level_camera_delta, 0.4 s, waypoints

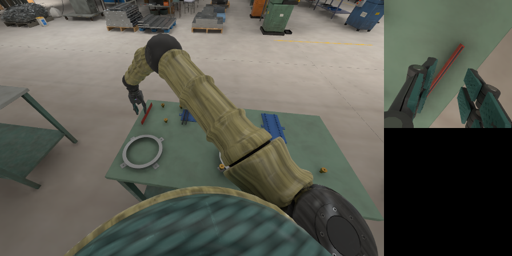R -361 680 752, 0 100 0, -99 0 -17, 42. Base. Camera 776, 0 76 65, 100 0 0

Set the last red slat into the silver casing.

R500510492500536500500 B500500500
